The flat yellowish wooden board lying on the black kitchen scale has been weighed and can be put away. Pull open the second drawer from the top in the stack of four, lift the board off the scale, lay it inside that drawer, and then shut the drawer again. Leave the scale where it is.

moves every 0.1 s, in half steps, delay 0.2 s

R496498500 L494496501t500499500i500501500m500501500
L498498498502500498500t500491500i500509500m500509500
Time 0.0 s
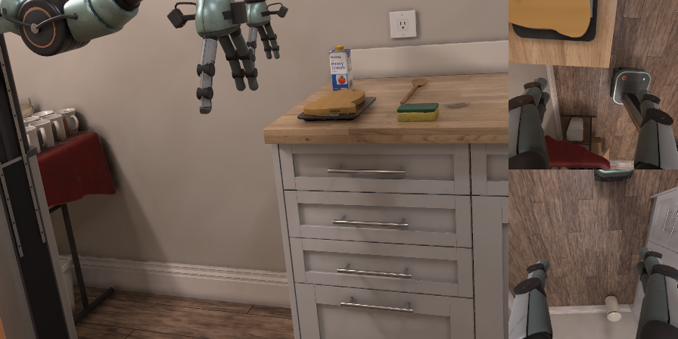C517 R483547510500600500539500592126t500425646i512574647m488574647e414516538 L494566703500600500461500408126t500575645i512426647m488426647e429490747

L507498487506500497500t500488500i500512500m500512500
L512498475509500495500t500489500i500511500m500511500
L519498470511500493500t500492500i500511500m500511500
L528502458515502489500t500493500i500511500m500511500
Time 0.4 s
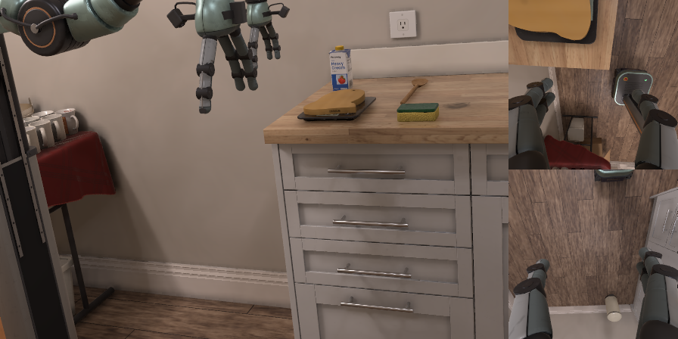C517 R483547510500600500539500592126t500425646i512574647m488574647e414516538 L496566702501600502461503408113t500565646i512436647m488436647e428501745

L537504447517502486500t500494500i500511500m500511500
L542504442518500482500t500494500i500511500m500511500
L548504436520500480500t500494500i500511500m500511500
L553506433522500478500t500493500i500511500m500511500
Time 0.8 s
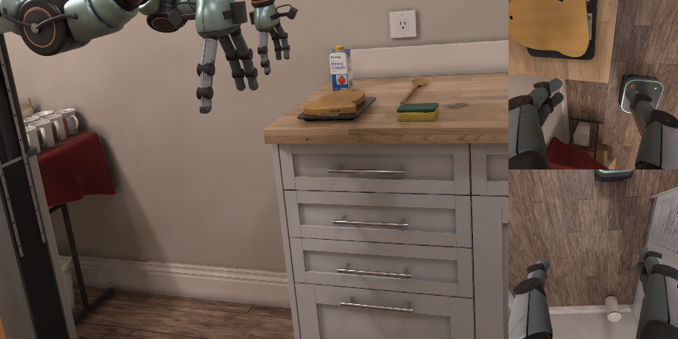C517 R483547510500600500539500592126t500425646i512574647m488574647e414516538 L504567692510599513461516409092t500557646i512448647m488448647e431528727

L553504431526500480500t500492500i500511500m500511500
L551502430529498487500t500491500i500512500m500512500
L549500428531496491500t500491500i500512500m500512500
L551498427535494493500t500491500i500512500m500512500
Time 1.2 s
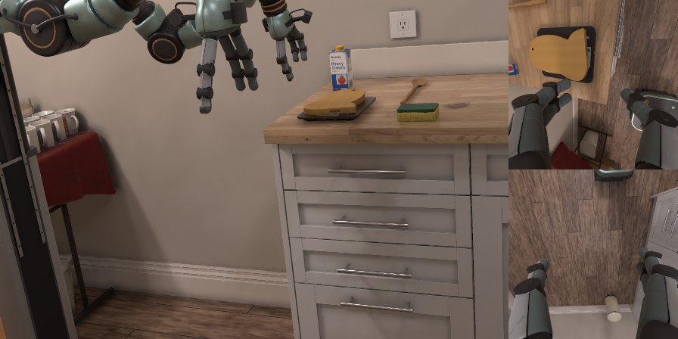C517 R483547510500600500539500592126t500425646i512574647m488574647e414516538 L516568678523593529465536413071t500549646i512461647m488461647e435545695

L553496425537496495500t500491500i500511500m500511500
L551496427537496495500t500489500i500506500m500506500
L546498434533498493500t500488500i500505500m500505500
L537498449525500492500t500487500
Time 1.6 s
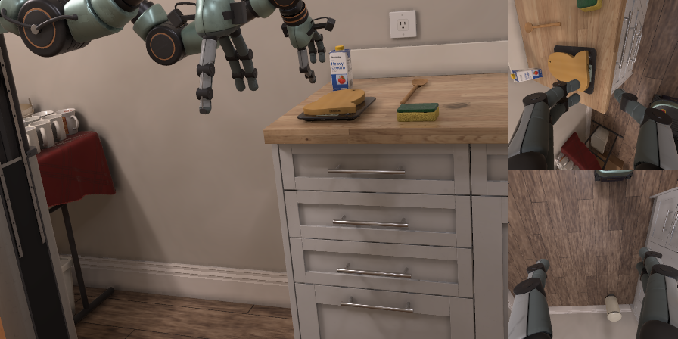C517 R483547509500600500539500592126t500425646i512574647m488574647e414516538 L526567664524584550470555422049t500539646i512473647m488473647e441543663

L525498466515500493500t500495499i500505499m500505499
L511500485506500497500t500487496i500511497m500511497
L502500498t500497500i500500499m500500499
Li500497501m500497501
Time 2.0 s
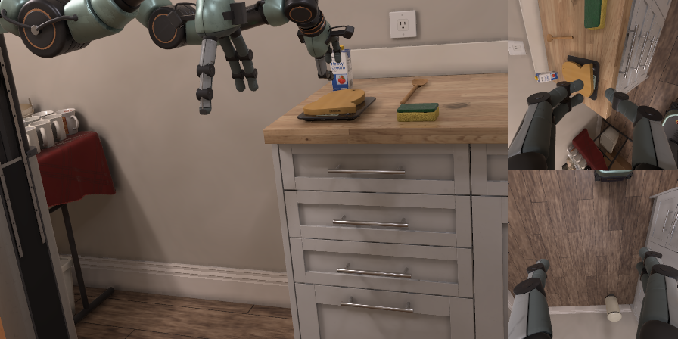C517 R483548509500600500539500592126t500425646i512574647m488574647e414516538 L535567652526571565473570434030t500526646i512479647m488479647e447532648

hold
Lt500501500i500497501m500497501
hold
L496498504
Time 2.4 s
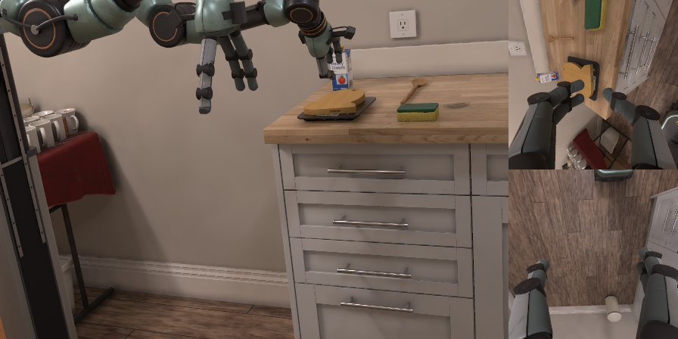C517 R483547509500600500539500592126t500425646i512574647m488574647e414516538 L536567652526571565473570434027t500523646i512479647m488479647e448532647

L494496503
hold
hold
hold
hold
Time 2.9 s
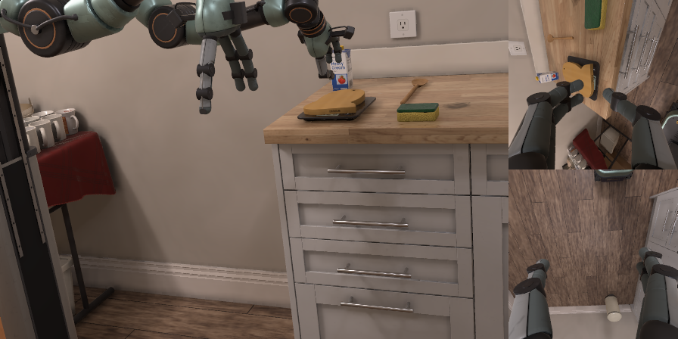C517 R483547509500600500539500592126t500425646i512574647m488574647e414516538 L535567652526571565473570434028t500523645i512478647m488478647e447532647

R498502500 L498502502
R498508502e502506498 L498508502e504506498
R496516502e502516498 L498516502e504516498
R496522502e502522498 L498522502e502522498
R498530500e502526498 L498528502e502528498
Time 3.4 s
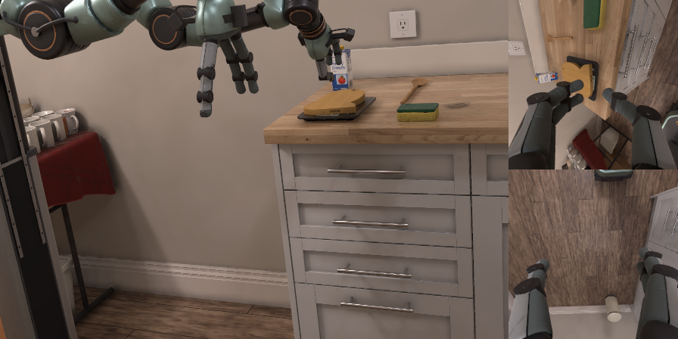C517 R483549509500600500539500592126t500425646i512574647m488574647e414517538 L535569652526571565473570434028t500523645i512478647m488478647e447533647

R498536502e502532498 L496536502e502534498
R498542502e502536498 L496542500e502536498
R498546502e500540500 L498546500e502536498
R496548502e500540500 L498548502e504538498
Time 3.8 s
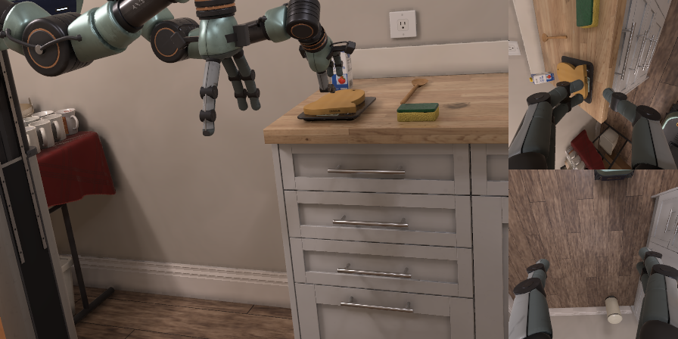C517 R483557509500600500539500592126t500425646i512574647m488574647e414524538 L535576652526571565473570434028t500523645i512478647m488478647e447540648

R496546502e500540500 L498546502e504538498
R498540502e502536498 L498540502e504538498
R498540502e502536498 L498538502e504538498
R498540502e502538498 L498538502e502538498
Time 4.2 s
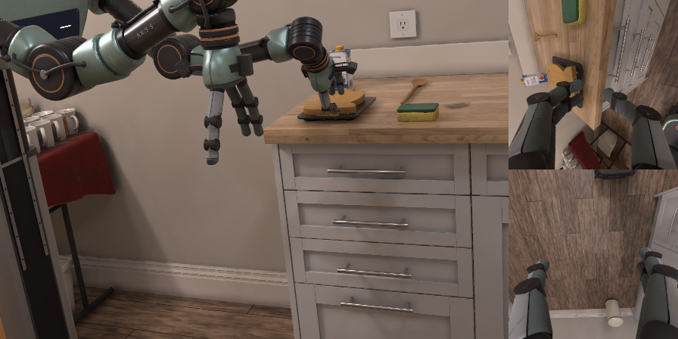C517 R483567509500600500539500592126t500425646i512574647m488574647e414534539 L535586652526571565473570434028t500523645i512478647m488478647e447550647

R496540502e502538498 L498540502e502538498
R496540502e502538498 L498542500e502538498
R498540500e502536498 L498540500e502538498
R498542500e502538498 L496542502e502540498
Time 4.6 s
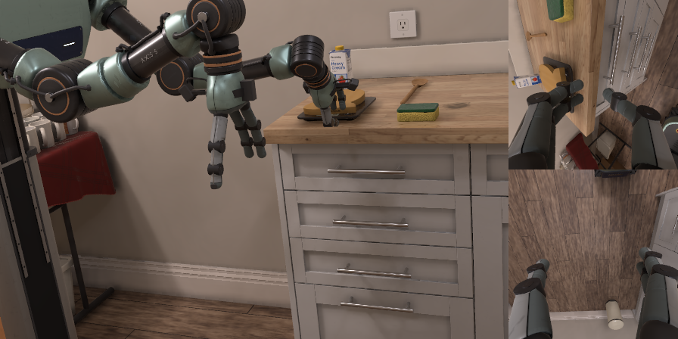C517 R483576509500600500539500592126t500425646i512574647m488574647e414544539 L535596652526571565473570434028t500523645i512478647m488478647e447559648

R498538502e502536498 L496538502e502538498
R496540502e502536498 L498540502e502536498
R496538502e502536498 L498538500e504536498
R498536500e502536498 L498536502e504536498
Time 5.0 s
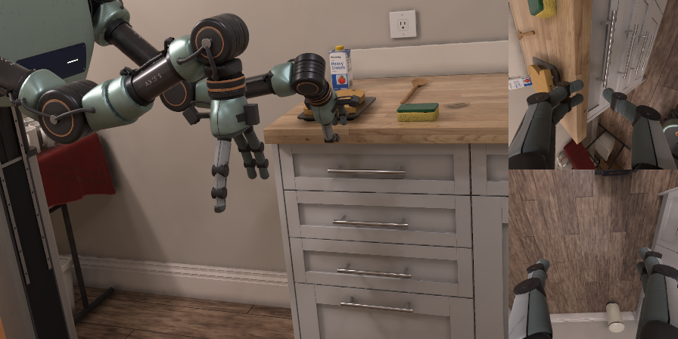C517 R483587509500600500539500592126t500425646i512574647m488574647e414553538 L535606652526571565473570434028t500523645i512478647m488478647e447569648

R498540502e502536498 L498540502e502538498
R498540502e502536498 L498538502e502538498
R498540502e502536498 L498540500e502538498
R498542502e502538498 L498542500e502538498
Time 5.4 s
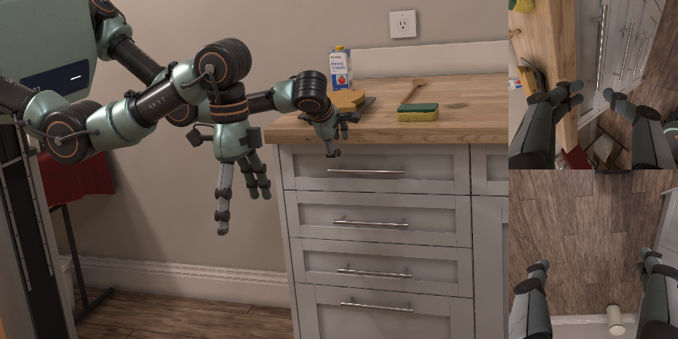C517 R483596509500600500539500592126t500425646i512574647m488574647e414562538 L535616652526571565473570434028t500523645i512478647m488478647e447578648

R498540502e502538498 L498540502e502538498
R498538502e502536498 L498538502e502538498
R496540502e502538498 L498540502e502540498
R496540500e502538498 L498540500e502538498
